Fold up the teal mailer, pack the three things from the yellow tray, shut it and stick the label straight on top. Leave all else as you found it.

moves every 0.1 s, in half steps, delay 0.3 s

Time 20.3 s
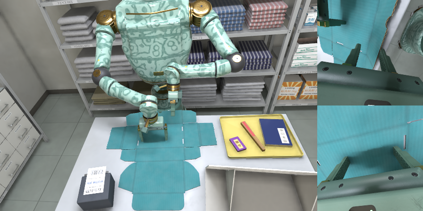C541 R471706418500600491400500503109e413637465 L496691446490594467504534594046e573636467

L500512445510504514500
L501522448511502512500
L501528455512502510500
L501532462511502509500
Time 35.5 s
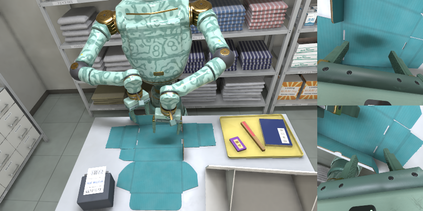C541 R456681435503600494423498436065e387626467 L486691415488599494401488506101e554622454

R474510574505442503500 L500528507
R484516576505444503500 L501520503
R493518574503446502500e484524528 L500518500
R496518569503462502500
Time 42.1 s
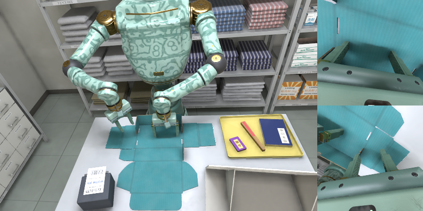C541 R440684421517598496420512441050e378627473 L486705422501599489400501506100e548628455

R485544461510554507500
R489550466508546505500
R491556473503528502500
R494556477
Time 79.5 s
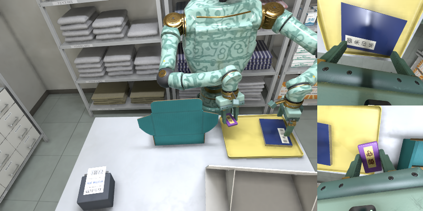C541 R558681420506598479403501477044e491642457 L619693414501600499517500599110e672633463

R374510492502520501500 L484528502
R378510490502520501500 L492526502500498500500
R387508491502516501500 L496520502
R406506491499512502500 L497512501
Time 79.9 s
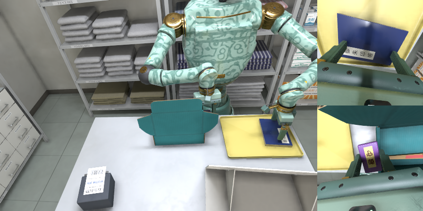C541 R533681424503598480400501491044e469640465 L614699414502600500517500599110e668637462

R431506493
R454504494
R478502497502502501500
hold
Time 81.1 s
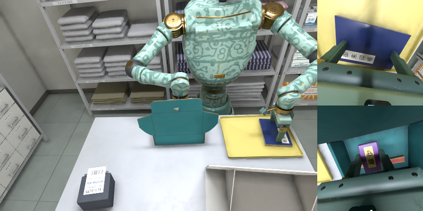C541 R506688421500598481400501503044e451639479 L613702414501600499515501599110e667639462

R500544500 L473508504500440500500
R500530500498500499516 L473508504500440500500
R500516500 L473508504500440500500
R500504500500500500500 L472508503500440500500
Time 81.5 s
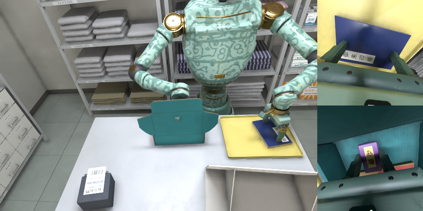C541 R506701421500598481400501503044e454647482 L609702414501600499483501598110e664639460

L473508504500440500500
R501496498 L473508504501440498500
R500474500 L473508504501440498500
R500448500 L473508504498440499500
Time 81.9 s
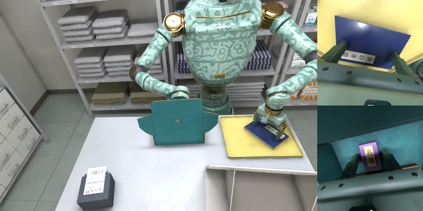C541 R506704421501598480400501503060e454648483 L603702415501600499442501582110e660638458

R502418501 L473508504498438499500
R509398501 L473508504501440498500
R537408502 L476508504501446498500
R569430507504500498503 L479508503499452497500
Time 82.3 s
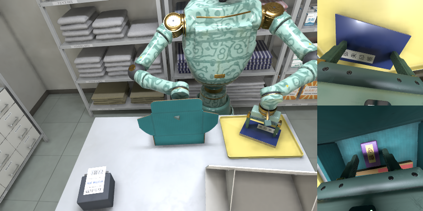C541 R506696421501598480400501503060e453646482 L597702415501600499413502549110e656638455

R597462508506500494500 L484508502499460497500
R611490510508500491500 L494504501500472500460
R615502510509500489500 L516482501501486510460
R617502511510498488500e578514458 L542458498502494523460
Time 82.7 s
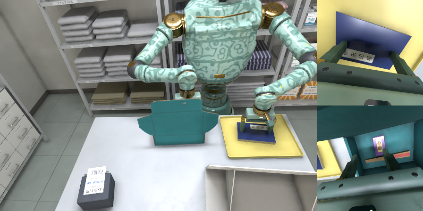C541 R517678423502598481400502502063e455637474 L591702416501600499401501513110e652637453

R617504511509498489500e583518464 L566456498501498527484
R616510509509500489500e585518469 L573470498500500526500
R608526492509500489500e588524478 L548486500501500517500
R601542477510498488500
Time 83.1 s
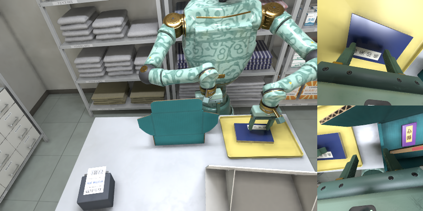C541 R542679425509599489400510502063e470638463 L596696415490600500401490504062e658636455

R585550469508498488500
R568550468507500490500
R554542473504500493500
R536530481502500494500
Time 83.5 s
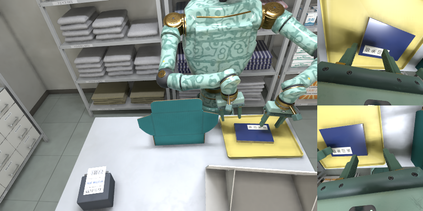C541 R565685423517599497401517503063e490643458 L605694415480598500402480504062e670635462

R518516488
hold
hold
hold
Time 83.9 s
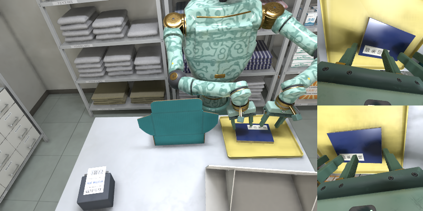C541 R576693418521598501402521503063e504646458 L605694415481598500402481504062e670635462

R495510504500504500500 L496508495500504500500
R493520507500508500500 L495518490500508500500
R491532506500510500500 L493530488500510500500
R495536504500510500500 L494536491500512500500
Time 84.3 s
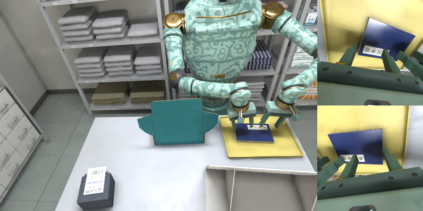C541 R576694417522598500402522504063e505647458 L605694415481598500402481504062e670635462

R498532503500510500500 L497532498500510500500
R502522501500508500500 L497522501500506500500
R513510499 L486510503
R523502498 L478502505
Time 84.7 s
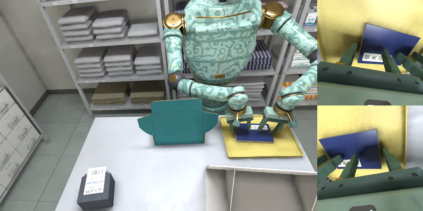C541 R575701418521598499403521511063e503650460 L603701413481598503403481512062e666638461

R516500498 L483500504
R509496501 L491494503
R508478505499500497497 L491478506
R506454509 L491456511
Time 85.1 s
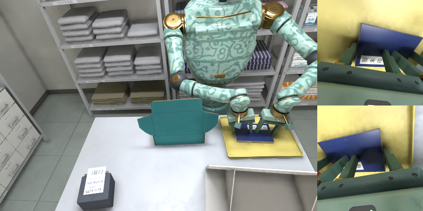C541 R577703418521598498403521514065e506651461 L601703413482598503403481514064e664640460

R498430518 L482430520
R488416526499498497500 L470416528
R468420534501496496500 L450420537501498503500
R449434538501496496500 L432434542
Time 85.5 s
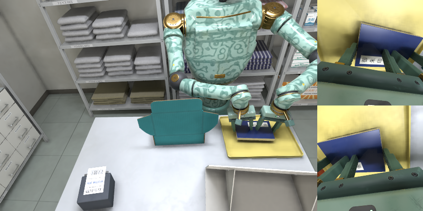C541 R577697419520598498403520514064e505649460 L601697415482598502403482513064e665637460

R429454532501494496500 L414454537502496504500
R418470523501494496500e419496519 L402470529502496504500
R412484514501494496500e420502527 L396484521502496504500
R409494508501494498500e423502534 L394494512501496506500
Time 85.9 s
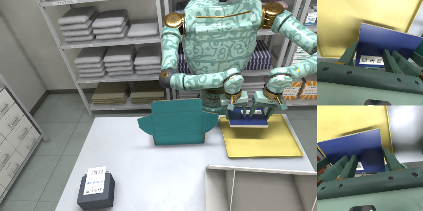C541 R567682425520598498403520512064e494643457 L591682421483598501402483512064e664630456

R409498505501494498500 L391498510501496506500
R410500503 L392498508499496504500e409508482
R410500503501494496500 L394498510499494504500e408510488
R410500503501494496500 L394498510
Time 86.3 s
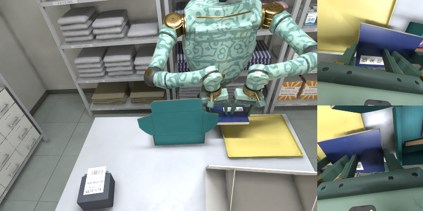C541 R546680427520598499402520508064e476642463 L570680424483598501402482508064e650628449

R409498505501494498500 L391498510501496506500
R409500505 L391498510499496504500
R410500506e448494550 L394498510
R410500506501498496500e453496550 L395498508
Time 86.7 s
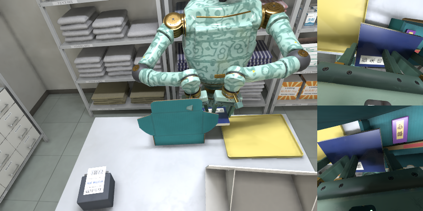C541 R524680427521598500402521504064e460641472 L549680425483598500402483505064e630629446

R410500506e456490550 L393498507
R414498504e462486547 L396498506
R435498505 L419498507
R461498505 L444498509
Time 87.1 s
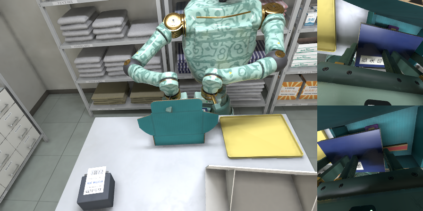C541 R503681428521598501402521503064e449639483 L527681426483599500402483503064e608628448

R487498501 L471498505
R502498501 L486496503
L491496503
L492496505501500503500
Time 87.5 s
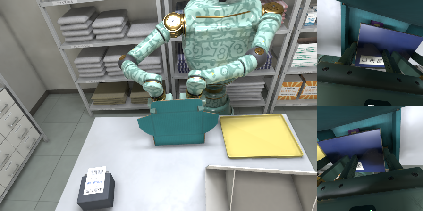C541 R489681428521598501402521503064e442636490 L513681426483598500402483504064e590626455

hold
hold
R511510498499500497500 L493508500499500504500
R512524496 L495524497497500505500
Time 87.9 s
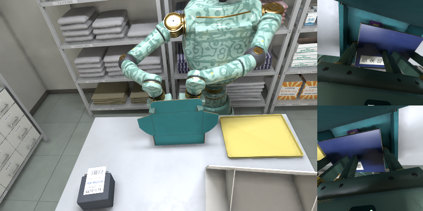C541 R489681428520598501402520503064e442636491 L513681426483598500402483503064e589625456

R511540498 L496540499495500504500
R512550500498500496500 L494550501492502505500
R511556502 L493554503491502503500
R511556502498502496500 L493552503491502503500
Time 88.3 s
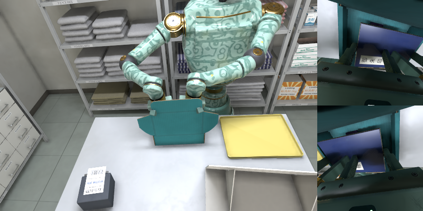C541 R489685427520598500402520503064e443637491 L513685425482598498402482504064e588627456

R511542502 L492540505492500505500
R508526503 L492526505
R503512502 L498512503
R499502502 L505498503
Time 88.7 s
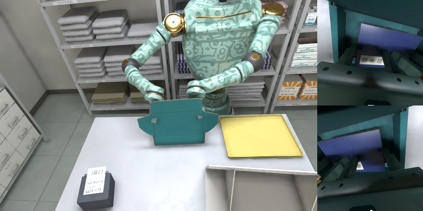C541 R489697427520598499402520504064e445643493 L513697425482598493402483506064e588633458

R499490502 L506474502
R499480502 L506448499499500502500
R499470502 L510418499
R499464502 L519400500500502500500e533450467
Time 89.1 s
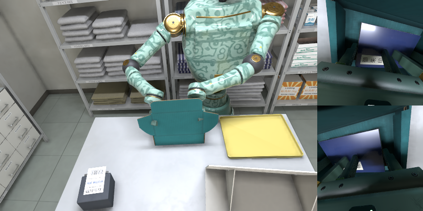C541 R489700428521598499402521504062e445645494 L514699425481598492402481506062e590635458

R499460502 L552412501500508500500
R500460500 L587438502498518499500
R501460498 L608460499497534498500
R502460501500500500483 L615474499496548495483
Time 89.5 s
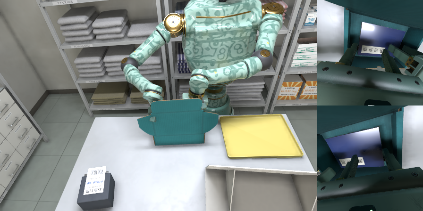C541 R488693428522598498402522504062e443642493 L517681425480598491402481508062e595628453

R503460502 L617482500496554495500
R506460502500496500500 L618484495496554495500
R512462500497480501500 L615484484496554495500
R516464501494460501500 L616486473496556495500
